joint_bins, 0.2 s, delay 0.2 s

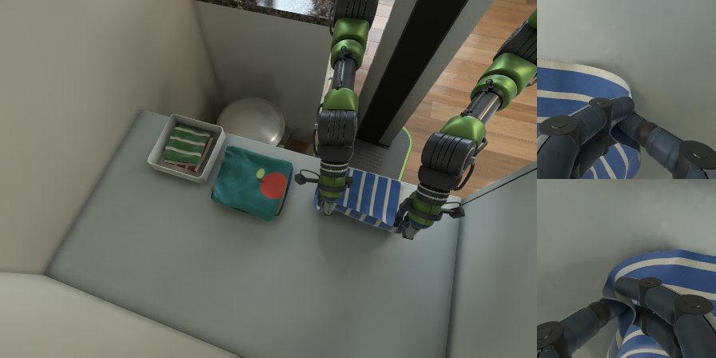R joints -13 8 86 9 -46 167, 597 -82 95, 13 5 -99, -91 -38 -14, 0, tips 0 -7 143, 12 0 144, -12 0 145. L joints -17 4 91 -26 -54 -144, 573 118 98, 14 3 -99, 97 19 14, 0, tips 0 2 144, 12 -2 147, -12 -3 147. Torso joints 767. Base. Camera 847 -91 831, -32 -20 -93, -43 90 -5

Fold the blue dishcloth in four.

129 120 136 133 130 122 0 128 128 128 128 128 128 128 128 128 122 120 135 120 130 135 0 128 128 128 128 128 128 128 128 128 128 128 128 128
